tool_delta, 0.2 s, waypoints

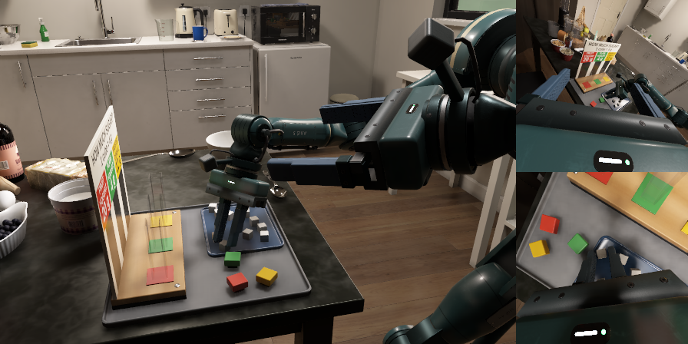R -68 421 647, -25 90 -36, -82 0 57, 23. L 51 137 393, -80 22 55, 52 -20 83, 110. Base. Camera 454, -1 40 91, 100 2 0

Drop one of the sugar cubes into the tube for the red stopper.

R500499507500500501500 L500500500 B500500500
